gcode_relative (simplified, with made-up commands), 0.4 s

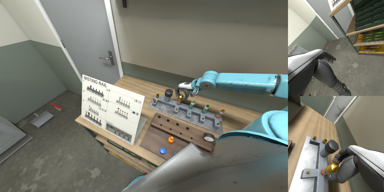R 384 -484 970, -2 -3 -100, 100 -3 -2, 39, tips 15 20 125, 24 74 125, 7 73 125. L 150 400 754, 0 0 -100, -100 0 0, 96, tips 15 12 123, 21 -106 124, 4 -106 125. Base. Head -30 46. Camera 115 -40 1439, 61 -35 -71, -50 -87 0

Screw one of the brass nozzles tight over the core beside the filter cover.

T1 G91 G1 X0.1 Y-0.6 Z-0.6 A1.7 B-0.1 C24.5 S39.0
